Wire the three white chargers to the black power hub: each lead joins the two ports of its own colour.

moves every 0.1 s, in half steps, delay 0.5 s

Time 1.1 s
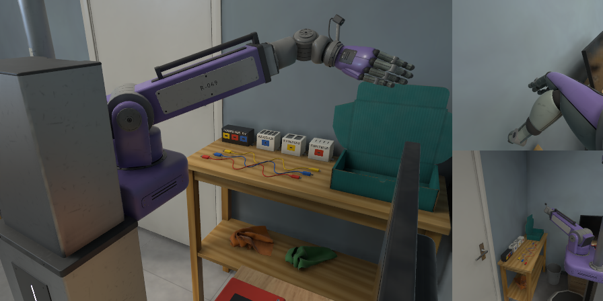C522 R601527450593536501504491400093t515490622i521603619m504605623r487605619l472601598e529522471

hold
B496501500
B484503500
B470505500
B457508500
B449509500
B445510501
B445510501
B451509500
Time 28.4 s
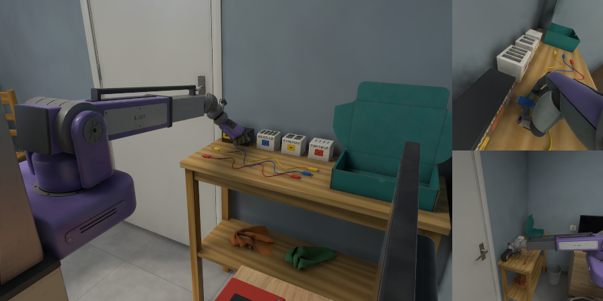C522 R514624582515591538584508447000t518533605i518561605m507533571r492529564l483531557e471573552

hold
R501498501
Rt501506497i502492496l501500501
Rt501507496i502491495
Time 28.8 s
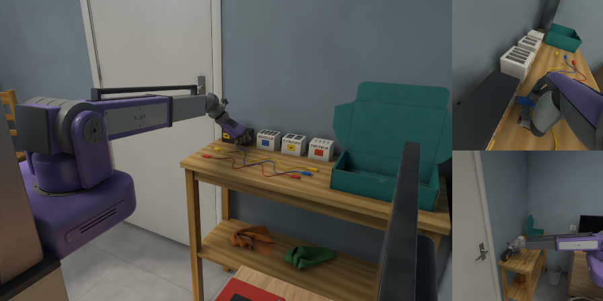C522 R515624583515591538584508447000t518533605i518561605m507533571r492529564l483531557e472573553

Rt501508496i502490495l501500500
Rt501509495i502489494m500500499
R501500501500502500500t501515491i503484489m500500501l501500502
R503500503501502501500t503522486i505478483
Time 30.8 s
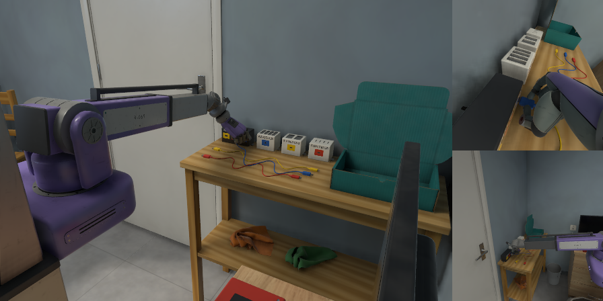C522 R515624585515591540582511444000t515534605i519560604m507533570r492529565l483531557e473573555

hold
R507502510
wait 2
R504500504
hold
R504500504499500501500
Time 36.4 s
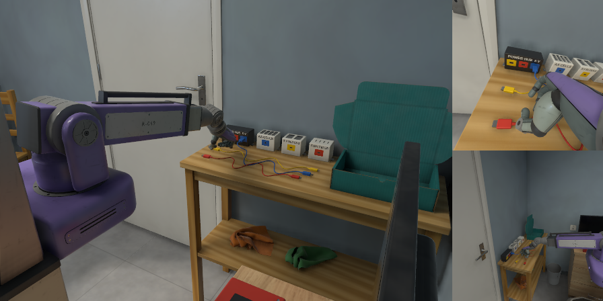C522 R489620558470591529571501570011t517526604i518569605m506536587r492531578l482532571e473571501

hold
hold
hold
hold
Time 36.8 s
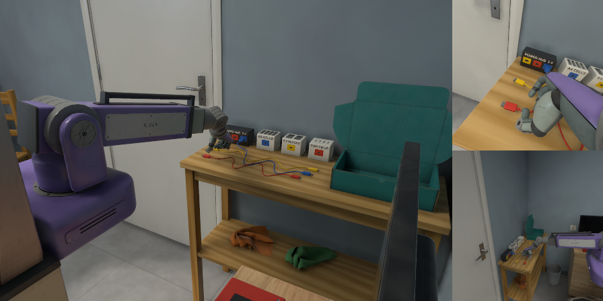C522 R485621553466591522552499586011t517526604i518569605m506536587r492531578l482532571e475572497

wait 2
R492510508500498500500
R482522518
R480526520500498500500
R483524517
R487524513500498500500
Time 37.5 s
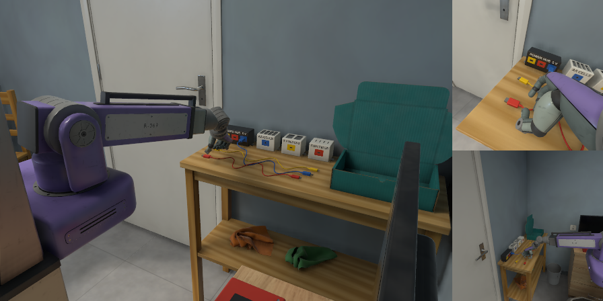C522 R484621552464591520549500587011t517526604i518569605m506536587r492531578l482532571e476572497

R492524508
R496522504
R497520500
hold
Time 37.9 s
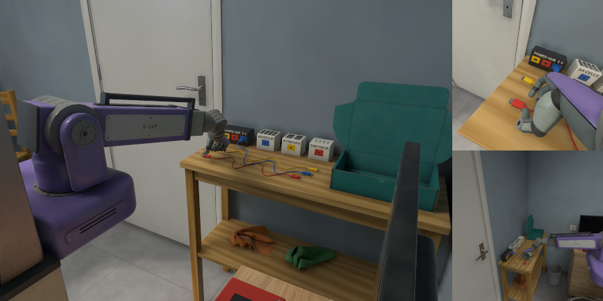C522 R481625555464591519548500588011t517526604i518569605m506536587r492531578l482532571e474576501

R501502499
hold
Ri499500500
R500500497500498500500
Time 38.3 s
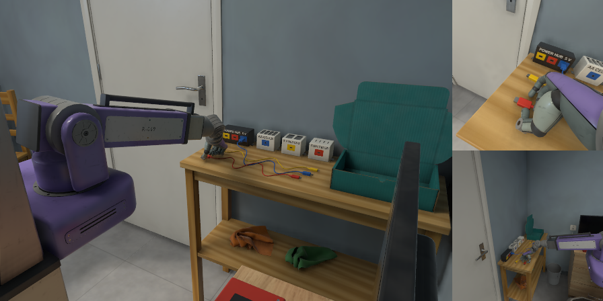C522 R479631557464591519547500588011t517526604i518569605m506536587r492531578l482532571e473580502

hold
hold
hold
Rt500504500i500497500
Rt500505500i500496500
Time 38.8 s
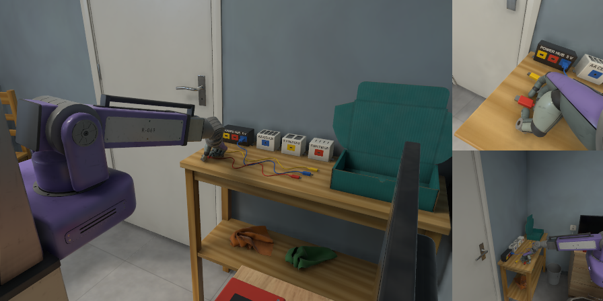C522 R479631557464591519547500588011t517526604i517569605m506536587r492531578l482532571e473580502

hold
Ri500496500
Ri500496500
Rt500501500i500495500
Rt500502500i501495499
Rt500500499i500499499
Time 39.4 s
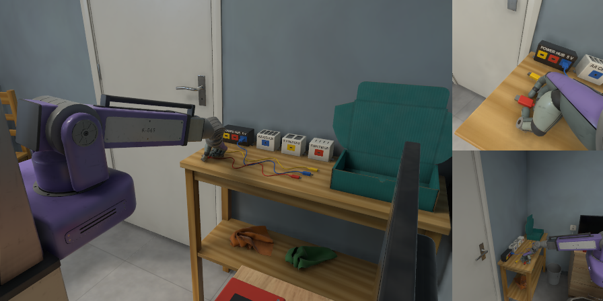C522 R479631557464591519547500589006t517531604i518566605m506536587r492531578l482532571e473580502

Rt501504497i501496497m500499497r500499497l501500498
Rt501507496i501493495m500498496r500499496l502499496
Rt501504498i501496498m500498496r500499496
Rt500502499i500497499m500498496r500499496l502499496
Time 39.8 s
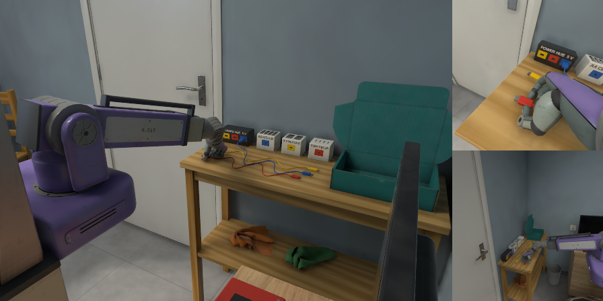C522 R479631557464591519547500589003t517532604i518562605m506536587r492531578l482532571e473580502

Rm500498496r500499496l502499496
R501500499m500499496r500499496l501499496
Rm500499496r500499496l501500496
Rm500499496r500499496
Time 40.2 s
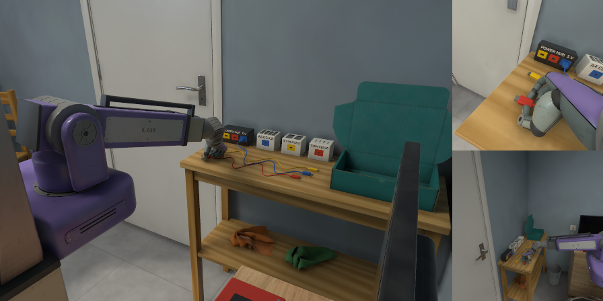C522 R479632557464591519547500589000t518533603i519561603m506535584r492531576l483531568e473580502

Rt500503498i501496498m500499496r500499496l500500498
Ri501495497m500499496r500499496l500500498
Rt499505497i501494497m500499496r500499496l500500498
Rt499501499i500497499m500500496r500500496
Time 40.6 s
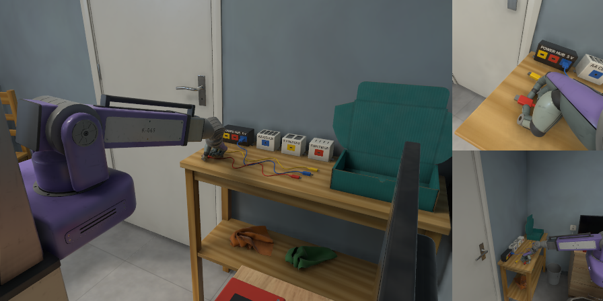C522 R479632557464591519547500589000t518533604i518562604m506533579r492530572l484530563e473580502

Rl500501499
Rt499502498i501496498
Rt499504498i501495498m500500499r500501497
R500498500t499505497i501493497l501500500
R500488500500504500500t499504497i501494497m500500499
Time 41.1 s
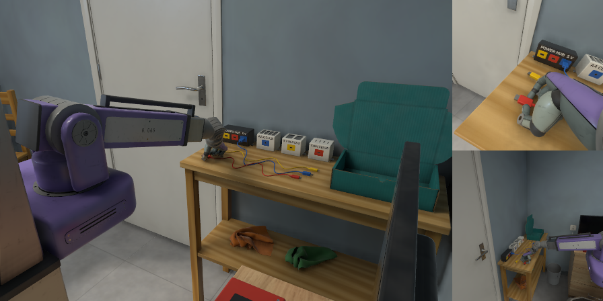C522 R479632557464591519547500589000t518533604i518562604m507532573r492528566l483530558e473580502

R500478500500508500500t500503498i501495498
R500472497500516500500t500501499i501497499
R500472497500524500500r499500499
R501478501500528503500t500501498m500500501
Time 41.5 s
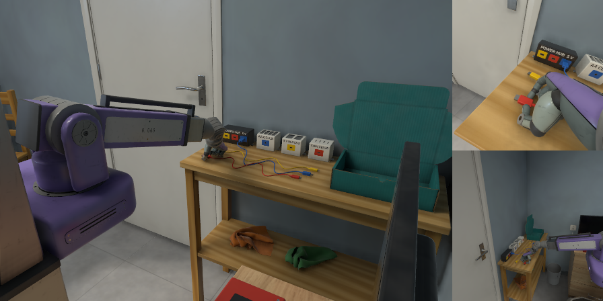C522 R479631557464591519547500588000t518533604i518562604m507532571r492529564l483531557e473580502

R506484506500528503500i500496498l501500501
R511490511500530500500
R514492514500532500500
R516494518499536501500
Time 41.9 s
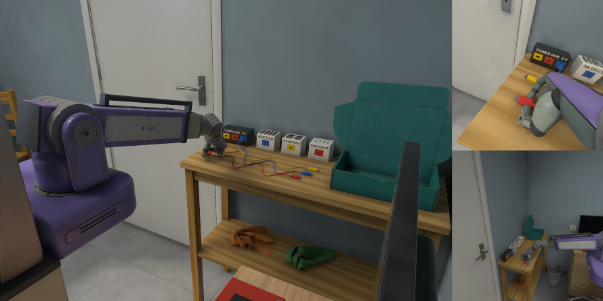C522 R480627557466591522556500583000t518533604i519562605m507532570r492529564l483531557e470576501

R517496520500538503500
R517498520501538501500t500502499l500500501
R517498520500538500500
R517498520499538501500
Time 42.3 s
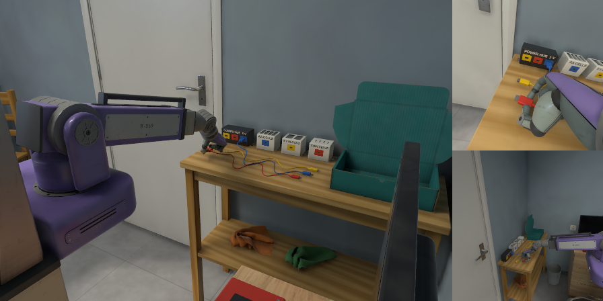C522 R482625560471591530575502566000t518533603i518562604m507532571r492529564l483531557e465574503

R517498520500538503500t500503498i501495497m500500499
R517498520500538503500t500504497i501494497
R517498520499538501500t500503498i501495498l501500500
R517498520500538500500t500502498i501496498
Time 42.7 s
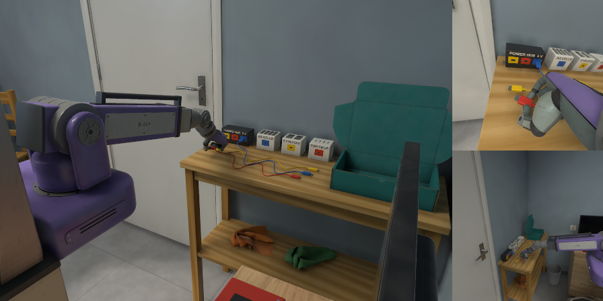C522 R486624564478591536588503547000t518533604i518562604m507532571r492529564l482531557e461574509

R517498520500540500500
R518498518501538501500t499501498
R518498521501538501500t499502498l501500501
R518498521500538503500t500503498i501495497
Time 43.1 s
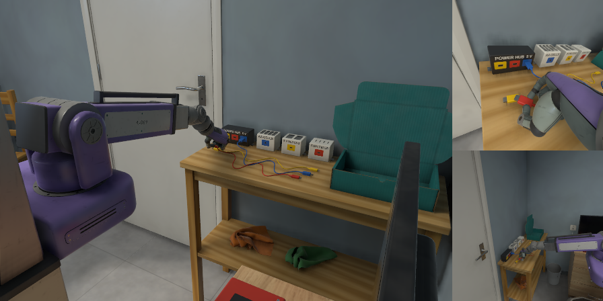C522 R489624569487591540598505521000t518533604i518562604m507532570r492529564l482531557e459574518

R517498520499538501500t500501499i500496498
R517498520499538501500t500502498
R517498520499538501500t500501499
R517498520500538503500
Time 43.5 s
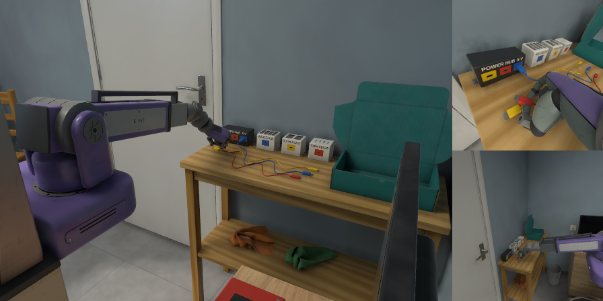C522 R494624574498590543600505494000t517533603i519562604m507532570r492529564l483531557e457574528

R517498520500536503500m500500501
R516498516499528501500
R511498511500520500500
R506498506500510500500
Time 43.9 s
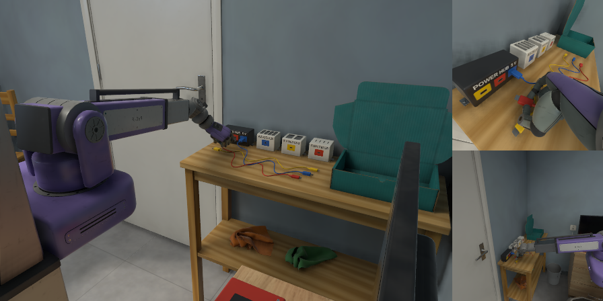C522 R497624578508591541594506467000t518533604i518562604m507532570r492529564l483531557e457574540

hold
hold
hold
hold
